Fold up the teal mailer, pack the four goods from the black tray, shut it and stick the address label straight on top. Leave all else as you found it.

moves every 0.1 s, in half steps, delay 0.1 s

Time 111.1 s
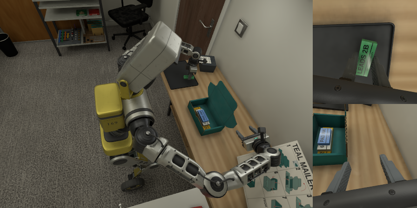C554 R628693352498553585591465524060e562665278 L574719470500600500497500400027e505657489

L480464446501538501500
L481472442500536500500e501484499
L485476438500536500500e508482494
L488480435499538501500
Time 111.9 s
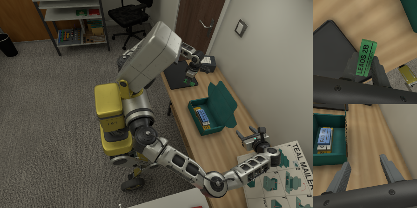C554 R628693352498553585591465524060e562665278 L569708444500600500444500417027e509652486

L519498435500538500500
L522500435500536500500e542492463
L522500435500536500500
L523498436499538499500
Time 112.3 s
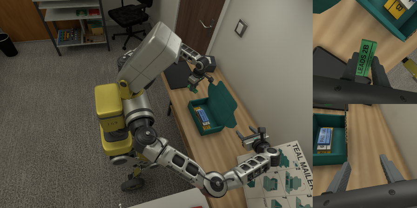C554 R628693352498553585591465524060e562665278 L574708430500600500423500436027e519651478

L522500435499538499500
L521502436500536500500
L521500433500536500500
L521500433499534499500
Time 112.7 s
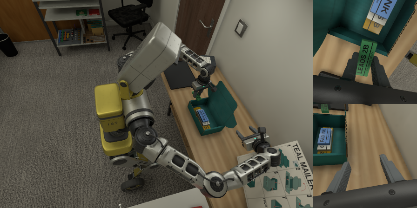C554 R628693352498553585591465524060e562665278 L579708416500600500408500460027e528651469

L519502435499522499500
L521502436500508500500e531498446
L522500435e529494442
L519502435e526500442
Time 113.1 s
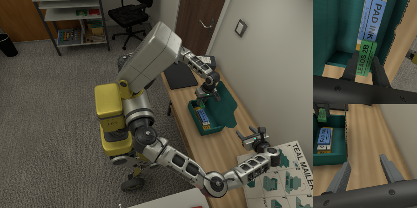C554 R628693352498553585591465524060e562665278 L583708401500600500404500473027e535652457

L518510442e521508447
L515516450e518506450
L512518462e512506462
L507518473
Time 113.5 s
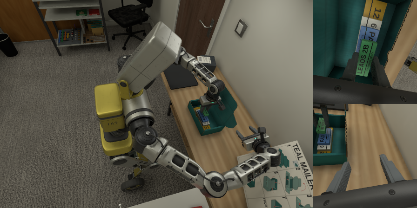C554 R628693352498553585591465524060e562665278 L587711389500600500404500473027e540652445

L503522486
L501528496
L501524501
L500518500
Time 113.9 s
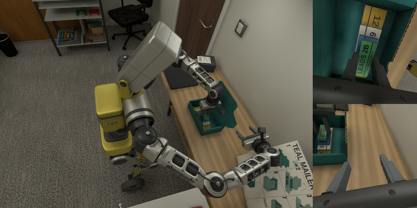C554 R628693352498553585591465524060e562665278 L588716387500600500404500473027e541655442

hold
L500502500
hold
hold
L500498500500500500514
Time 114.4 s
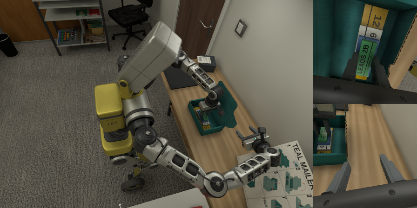C554 R628693352498553585591465524060e562665278 L587717387500600500404500473027e541656442

L500498500500500500511
hold
hold
L500490500
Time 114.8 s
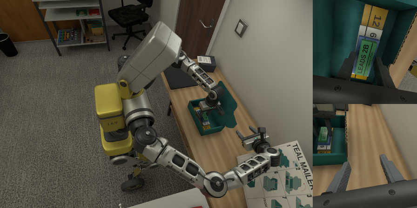C554 R628693352498553585591465524060e562665278 L587717387500600500404500473038e541656442

L500470500
L496454513493502496500
L489446534480504486500
L484452557472504480500
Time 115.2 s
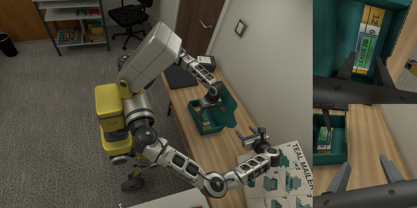C554 R628693351498553585591465524060e562665278 L586708390505600493404503474038e538653450

L477468575467506479500
L474482584467508479500e416520628
L473486588470506479500e405524617
L475486588470506479503e396526600
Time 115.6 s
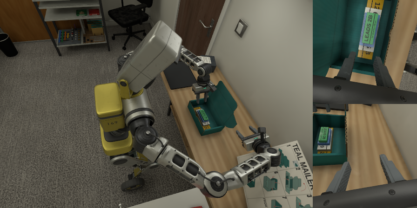C554 R628693352498553585591465524060e562665278 L582703405518594472404512476038e526655471

L480486589469506481500e393532583
L494482589467506479508e397528565
L511482586469508481500
L532482582470508479510
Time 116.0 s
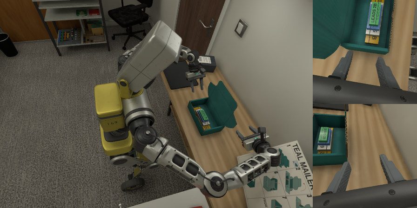C554 R628693352498553585591465524060e562664278 L579699426532579448405523477049e500662491

L549482573469506478500
L560480564469506478503
L567482560470506479500
L570484540477506483500
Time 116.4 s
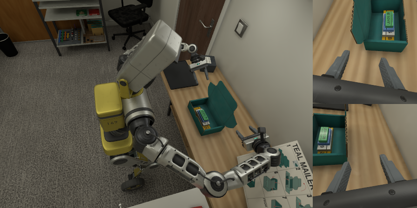C554 R628693352498553585591465524060e562664278 L590695440539562432408531475062e497667492

L567488512489502492500
L552492490497500497500
L534496477
L517498480
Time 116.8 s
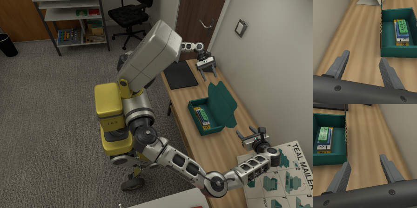C554 R628693351498553585591465524060e562664278 L602693442541554426410534474062e507671486

hold
L500500497
hold
hold
R497500517500498500500 L505500483
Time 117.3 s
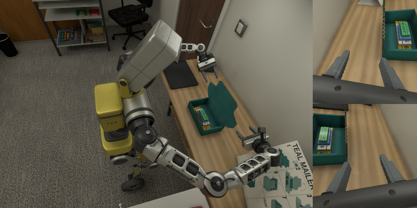C554 R628693352498553585591465524060e562664278 L603693440541554427410534474062e509671485

R495500531499496501500 L510500467
R495500531 L508500469
R493500518 L504500479
R485500510499500504500 L493500482499500504500
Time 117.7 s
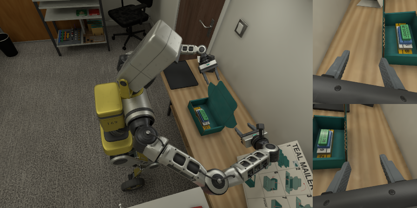C554 R627693356496554584590466526060e564665280 L605693435541554427410534474062e511671483

R476504507497500511500 L480504478496500513500
R465506510495500520500 L474506472495500520500
R458506512495500526500 L471508466492500526500
R454508519495500528500 L471508458490500527500
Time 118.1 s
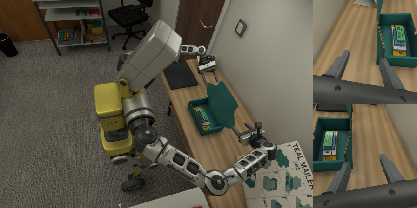C554 R623694357492556582593474526060e563664279 L601694432537556426407526474062e510671484

R452510526493500527500 L473510451490500527500
R455510540492500526500 L480510441492500526500
R459508550495500523500 L489510434493500521500
R471504553497500514500 L504506439496498513500
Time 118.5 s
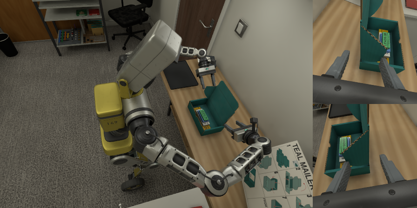C554 R613695362481558579596494528060e563664279 L596695422525557422404506473062e512671482

R481502548500500506495 L509502450499498504494
R491498541 L514500460
R498500534500502500480 L514500469500500500480
R507500527 L518500479
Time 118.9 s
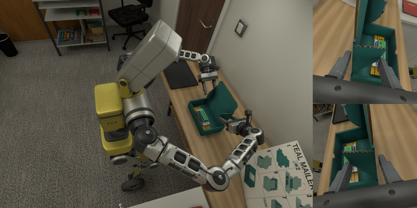C554 R608696372477557579596500528055e565665283 L597696411523557421404500472056e517672478

R513500521500500500465 L521500490500500500490
R513500513 L518500496500500500490
R509500508e507494510 L514500500500500500492
Le506492500
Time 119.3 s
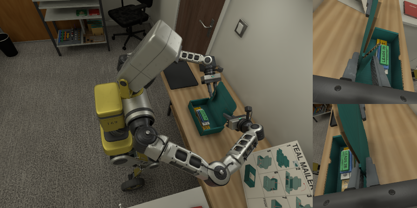C554 R610696376477557579596500528007e567665288 L601696409522557421404500473026e521672475

hold
hold
hold
R493502490500504500500
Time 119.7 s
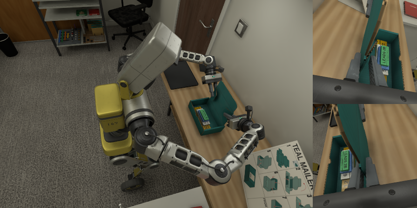C554 R611696377477557579596500528007e568664288 L602696409522557421404500473018e522671475

R484500476500508500526
R483500461
R488500455500502500531
R494502452
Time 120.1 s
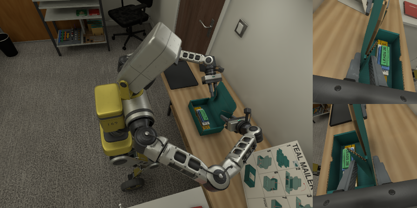C554 R609696372480557579597500524033e565664282 L602696408522557421404500473018e522671475

R500496449497500500500
R505474452487502493500
R510448462474502486500
R515434481467504482500
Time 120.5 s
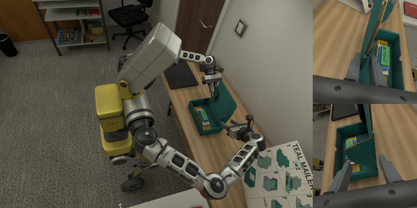C554 R608694362482561577597499524056e561662276 L602696408522557421404500473018e522671475

R521432498466506481503e513436524
R524432510467506482500e519436538
R527432515467504482500e517436548
R527432521467504482500e516436558
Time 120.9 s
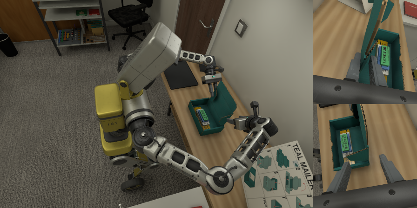C554 R613679360494579560597491521059e563650280 L602696408522557421404500473018e522671475

R523436525467506482500e515434568
R517442539467506482500
R510452552467504482500
R502466564466504481500
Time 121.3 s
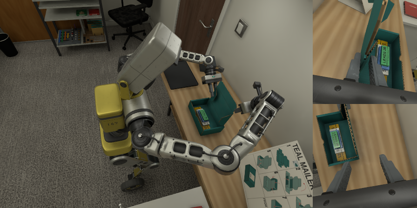C554 R618665366508592539596483521059e566636294 L602696408522557421404500473018e522671475

R495480568466506481500
R489490574469506481500
R487494574470504482500
R487496574482502490500
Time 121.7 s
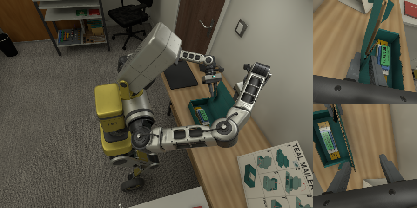C554 R617660381522596515594475523059e566627315 L602696408522557421404500473018e522671475

R488500572494502497500e487492577
R491506564
R492508554501500499503
R495512540
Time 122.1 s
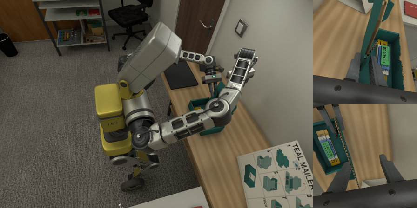C554 R614660396527596507593473523059e564625332 L602696409522557421404500473018e522671475

R496514527
R499516513
R499518504
R490514496
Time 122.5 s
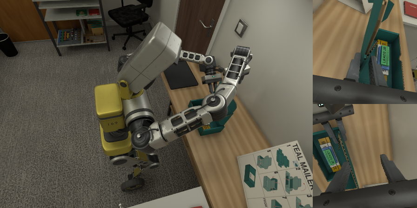C554 R613663402527596507593472523062e563626338 L602696409522557421404500473018e522671475

R477510495
R465518490499500501500
R457530489497498506500
R459548488496498510500e508506472
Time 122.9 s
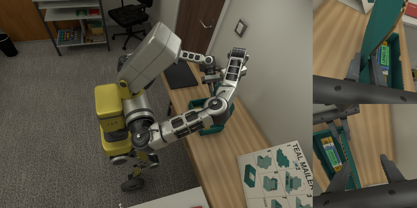C554 R608664401527596507593472523061e564626333 L602696408522557421404500473018e521671475

R467566490496500513500
R480582495495500517500
R490578496496500521500 L503502500500500500497
R500568500496500521500 L499502499500500500509
